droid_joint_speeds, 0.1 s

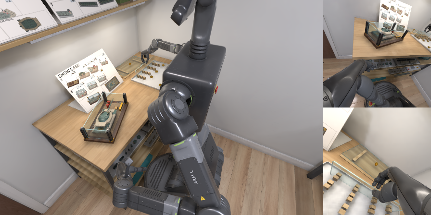R joints 39 54 -26 48 71 -46 -21, 544 -601 93, 7 0 -100, 99 -9 7, 7, tips 15 36 125, 24 57 125, 6 58 125, -10 40 66, -21 39 59. L joints -50 27 27 123 86 -63 -6, 153 257 55, -21 -72 -66, -97 9 21, 96, tips 15 12 123, 21 -106 124, 4 -106 125, -13 -107 122, -28 -104 102. Torso joints 396. Base. Camera -107 543 804, 28 -66 -70, -92 -40 1

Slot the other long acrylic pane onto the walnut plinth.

[-0.02, 0.00, 0.00, 0.02, -0.02, 0.01, 0.03, 0.93, 0.000, 0.000, 0.000, 0.000, 0.000, 0.000, 0.000, 0.000, 0.000, 0.000, 0.000, 0.000, 0.000, 0.000, 0.000, 0.00, 0.00, 0.00, 0.00, 0.00, 0.00, 0.00, 0.00, 0.000, 0.000, 0.000, 0.000, 0.000, 0.000, 0.000, 0.000, 0.000, 0.000, 0.000, 0.000, 0.000, 0.000, 0.000, 0.000, 0.000, 0.000, 0.00]
